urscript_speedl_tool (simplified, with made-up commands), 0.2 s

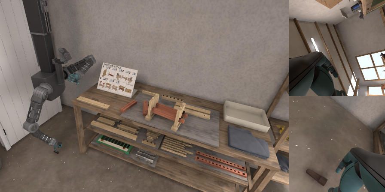R -874 1729 1455, -5 99 -14, 30 15 94, 26, tips 15 19 124, 15 75 126, 6 43 74, -10 41 66. L -527 751 1351, 61 0 -79, 70 47 54, 22, tips 16 -21 124, 15 -72 125, 7 -43 74, -10 -40 66. Base. Camera 1811, 5 52 85, 100 -9 0

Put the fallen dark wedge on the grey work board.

right: speedl(in_tool([0.015, 0.003, 0.028, 0.03, 0.04, 0.04]), a=5)
right: rq_move(196)
right: set_thumb([0.001, 0.020, -0.002])
right: set_index([0.001, -0.020, -0.005])
right: set_middle([0.000, 0.000, 0.000])
right: set_ring([0.000, 0.000, 0.000])
left: speedl(in_tool([0.000, 0.000, 0.000, 0.00, 0.00, 0.00]), a=5)
left: rq_move(197)
left: set_thumb([0.000, 0.000, 0.000])
left: set_index([0.000, 0.000, 0.000])
left: set_middle([0.000, 0.000, 0.000])
left: set_ring([0.000, 0.000, 0.000])
set_base([0.000, 0.000, 0.00])
